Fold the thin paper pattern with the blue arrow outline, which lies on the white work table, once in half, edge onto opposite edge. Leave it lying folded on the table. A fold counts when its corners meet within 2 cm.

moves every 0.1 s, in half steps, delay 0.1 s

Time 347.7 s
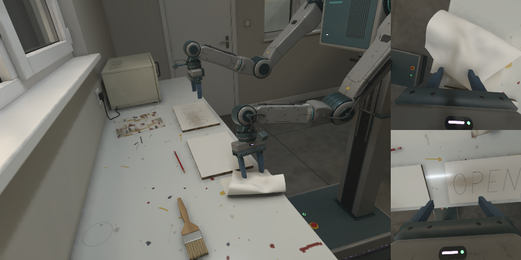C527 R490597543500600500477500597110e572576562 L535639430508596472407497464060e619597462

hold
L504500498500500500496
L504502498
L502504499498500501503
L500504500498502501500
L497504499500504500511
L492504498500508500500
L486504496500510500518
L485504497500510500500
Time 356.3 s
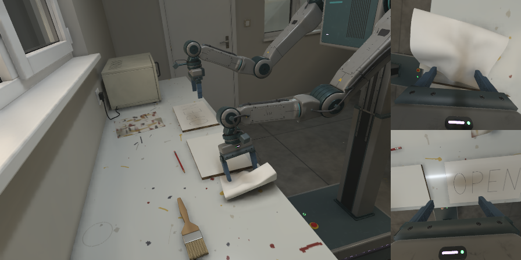C527 R490597543500600500477500597110e572576562 L526638428517595474405509471093e607586458

L479502491497506481490
L481502490495512482490
L483504489493516483490
L484506488491526484490
L484506488491532484490
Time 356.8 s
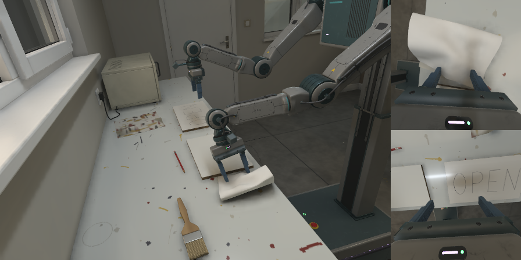C527 R490597543500600500477500597110e572576562 L520637426525591468404519478061e595573456

L489506488491540484490
L493506488491542484490
L500506491492540486490
L501506493493534488490
L503504494496530488492
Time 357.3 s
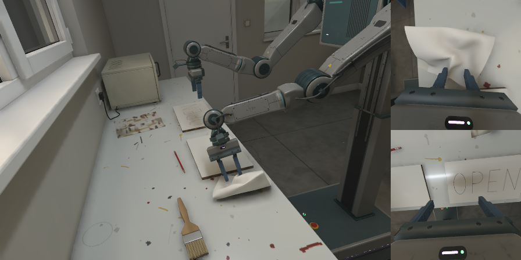C527 R490597543500600500477500597110e572576562 L518637424523587456403526500039e593571458

L504504495497530490500
L503502494496534488500
L502502492494538489500
L501502493494538489500
L502502495497532490500
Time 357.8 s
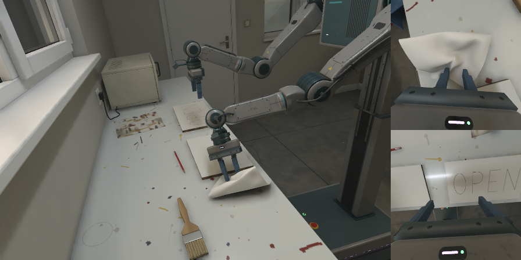C527 R490597543500600500477500597110e572576562 L517637423518584448407532520032e596575460

L504504498499522494500
L504504500500512496500
hold
hold
hold
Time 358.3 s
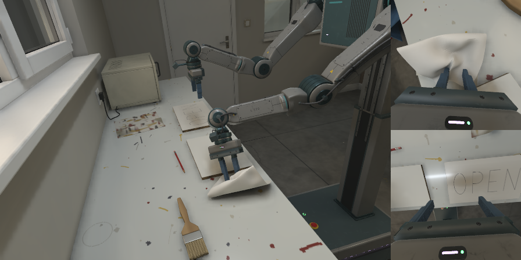C527 R490597543500600500477500597110e572576562 L516637422514582445411535530032e598578462

L505504502502492499500
L506504503503484501503
L509504504505472502503
L511506508507464505508
L511506508507464505500
L511506508507468508500
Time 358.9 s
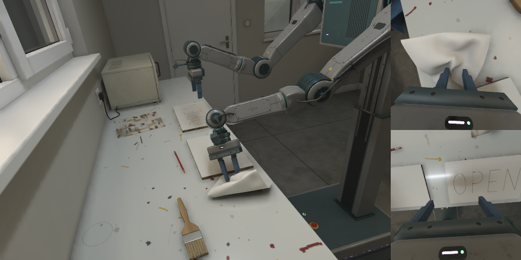C527 R490597543500600500477500597110e572576562 L517637423520584449407532517034e595573460

L511508508506472506500
L513506507506472506511
L515506508507466508500
L519508510510462510513
L523508513511458512500
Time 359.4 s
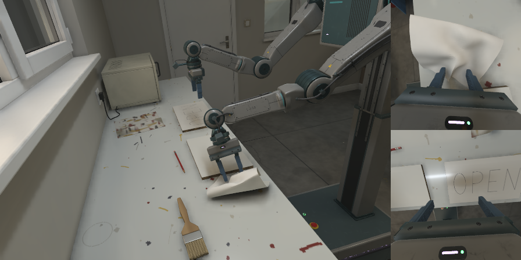C527 R490597543500600500477500597110e572576562 L518637424524586456404527500050e594572458

L526510513511460512514
L527508513511464512500
L529510512511472512513
L530508509511478512500
L530510509510486510510
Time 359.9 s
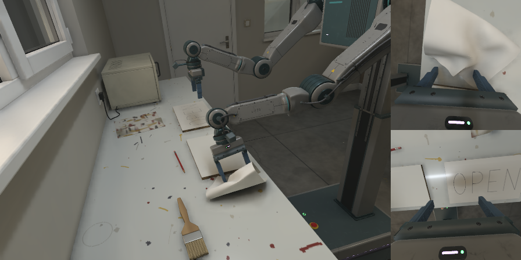C527 R490597543500600500477500597110e572576562 L522637427523592469404516475090e600579457

L527508508509490509500
L526508506507494508504
L523508505504496507500
L521506505
L517504502501500502500
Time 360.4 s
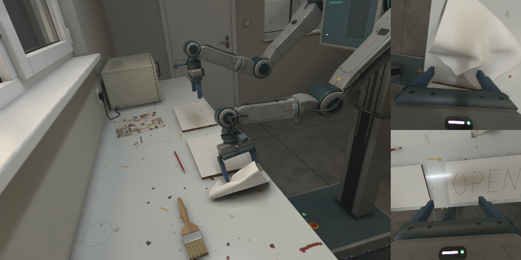C527 R490597543500600500477500597110e572576562 L526638428517595474405509470104e606586458

L513504502
hold
hold
hold
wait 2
L508498498499500489500
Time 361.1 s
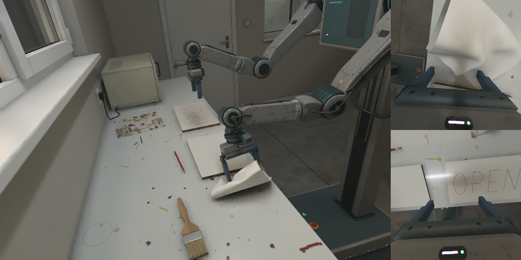C527 R490597543500600500477500597110e572576562 L527638428515595474405507470104e608588458

L510494497494502481500
L513492495488506470500
L517490493484510461500
L519490490482514458500
L521490489481516456500
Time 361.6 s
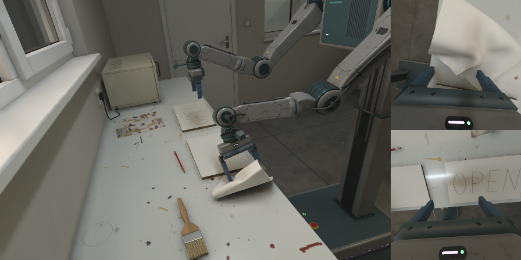C527 R490597543500600500477500597110e572576562 L529636427530589465406521473104e602582459

L520490487482520455500
L520490487483524457500
L516490484485528456500
L512490484488530457500
L510490485491532457500
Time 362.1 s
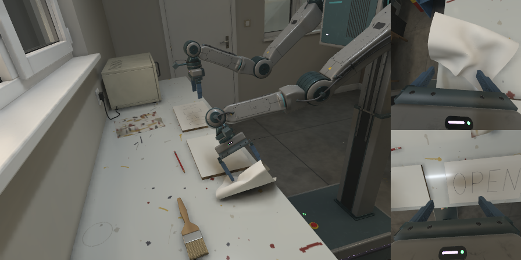C527 R490597543500600500477500597110e572576562 L530632425544574448411542484104e594572461

L509492484491534459500
L509490484494536460500
L511494487495530466500
L513498491
hold
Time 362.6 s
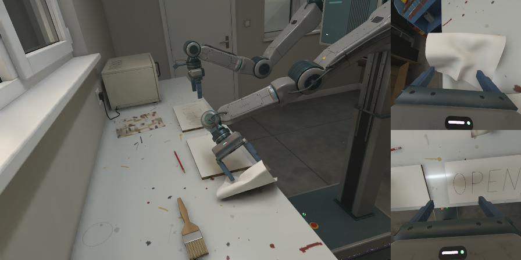C527 R490597543500600500477500597110e572576562 L528630423545561435420559499103e587562462

hold
L519504497
hold
hold
hold
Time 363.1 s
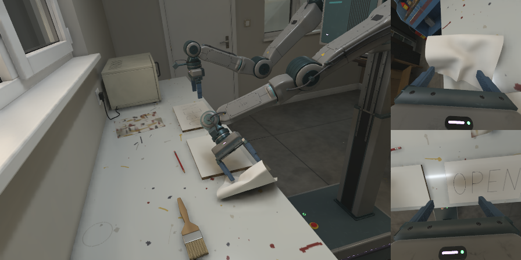C527 R490597543500600500477500597110e572576562 L528630423545560434420561500103e586561462

hold
L525502496503500494500
L532498496504502491500
L540496494502506487500
L544494492500512484500
L535492490498522480500
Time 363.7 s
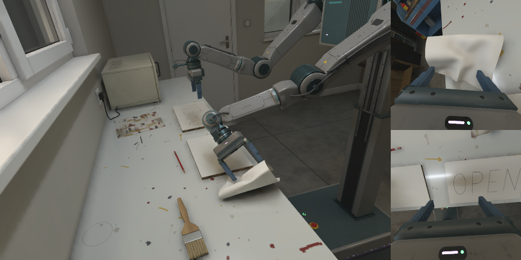C527 R490597543500600500477500597110e572576562 L530629422546559434422562502104e592570463

L527492487497530477500
L514492488496538475500
L505494488497540477500
L498496488497544477500
L493498488496544480500
